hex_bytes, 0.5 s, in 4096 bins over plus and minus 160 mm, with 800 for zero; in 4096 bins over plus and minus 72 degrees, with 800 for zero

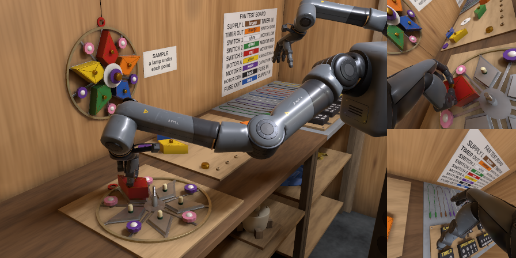R 383 303 1569, 0 100 0, -30 0 95, 96, tips 17 -13 122, 29 106 123, 6 107 125, -18 107 121. L -176 524 937, -1 100 4, 11 4 -99, 2, tips 17 -32 107, 25 -56 109, 6 -45 63, -14 -43 56. Base. Camera 586, 0 36 93, 100 0 0

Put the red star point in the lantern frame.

8008008008008008000008008008008008008008008008008008008008027FE8B2800800800FF37F182A80B8007CF821800800800800800800800800800
